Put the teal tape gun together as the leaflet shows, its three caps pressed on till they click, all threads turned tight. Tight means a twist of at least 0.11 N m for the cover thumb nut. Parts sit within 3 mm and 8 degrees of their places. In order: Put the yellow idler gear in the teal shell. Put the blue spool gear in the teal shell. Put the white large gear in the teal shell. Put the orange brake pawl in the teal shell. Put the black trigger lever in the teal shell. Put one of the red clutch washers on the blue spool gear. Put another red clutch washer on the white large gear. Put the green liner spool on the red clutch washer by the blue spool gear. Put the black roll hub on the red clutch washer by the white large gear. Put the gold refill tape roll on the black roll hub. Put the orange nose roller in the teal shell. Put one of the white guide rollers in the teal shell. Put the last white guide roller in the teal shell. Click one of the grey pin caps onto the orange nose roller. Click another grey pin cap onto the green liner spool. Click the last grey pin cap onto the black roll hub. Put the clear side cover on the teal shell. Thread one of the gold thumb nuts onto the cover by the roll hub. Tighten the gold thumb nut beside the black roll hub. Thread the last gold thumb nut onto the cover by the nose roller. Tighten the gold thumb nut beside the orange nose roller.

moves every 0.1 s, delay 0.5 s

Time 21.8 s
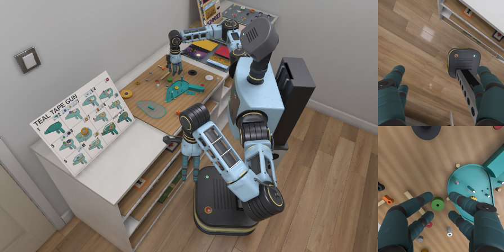C548 R490747586501600499552499415025t519480631i519520631m481520631r481480631e565683591 L509693382500600500501500600111t519566631i519434631m481434631r481566631e560673336

R503508535502488500500
R502508523502492500500
R501506512
hold
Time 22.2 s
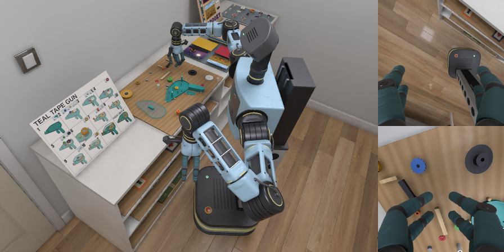C548 R491749609500600498573499431025t519480631i519520631m481520631r481479631e564684591 L509693382500600500501500600111t519566631i519434631m481434631r481566631e560673336

hold
hold
hold
R501507499
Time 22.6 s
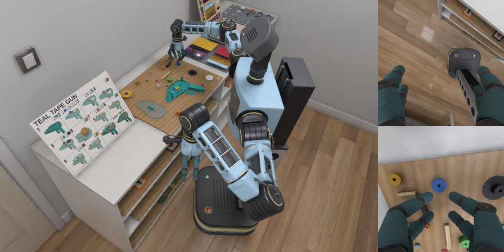C548 R491751619500600500580499440025t519480631i519520631m481520631r481479631e561685590 L509693382500600500501500600111t519566631i519434631m481434631r481566631e560673336

R501515499
R501520499
R501519500500500501500
R502514500
R501509499
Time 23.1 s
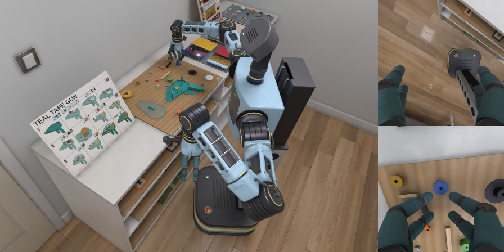C548 R491752619500600500580500440025t519480631i519520631m481520631r481479631e561685590 L509693382500600500501500600111t519566631i519434631m481434631r481566631e560673336

hold
hold
hold
Rt500505500i500495500m500495500r500505500
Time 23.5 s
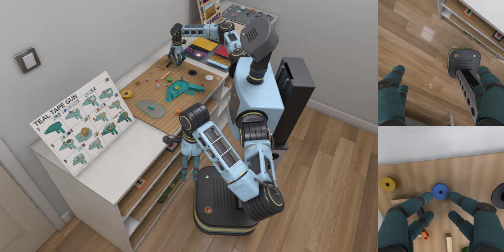C548 R491759619500600500580500440025t519480631i519520631m481521631r481479631e560686590 L509693382500600500501500600111t519566631i519434631m481434631r481566631e560673336

hold
Rt500499500i500498500m500495500r500505500
Rt500498500i500501500m500495500r500505500
R501500500m500495500r500505500
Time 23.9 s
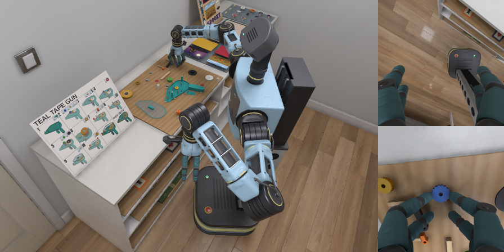C548 R491760619500600500580500440025t519480631i519520631m481521631r481479631e560686590 L509693382500600500501500600111t519566631i519434631m481434631r481566631e560673336

Rm500495500r500505500
Rm500495500r500505500
Rm500495500r500505500
Rm500495500r500505500
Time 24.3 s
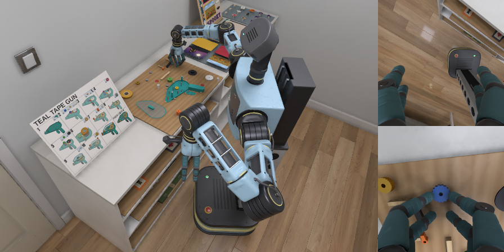C548 R491760619500600500580500440022t519480631i519519631m481515631r481485631e560686590 L509693382500600500501500600111t519566631i519434631m481434631r481566631e560673336

Rm500495500r500505500
Rt500504499i500493498m500495498r500505498
Rt500506498i500490497m500493496r500507496
Rt500507498i500490497m500492496r500507496
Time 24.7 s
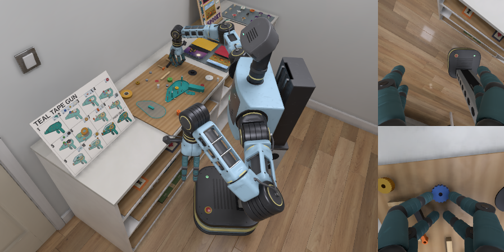C548 R491760619500600500580500440024t519480631i519520631m481509631r481491631e560686590 L509693382500600500501500600111t519566631i519434631m481434631r481566631e560673336

Ri500492497r500508496
Rt500504499i500493498m500491496r500509496
Rt500505498i500492497m500490495r500510495
Ri500491497m500489495r500511495
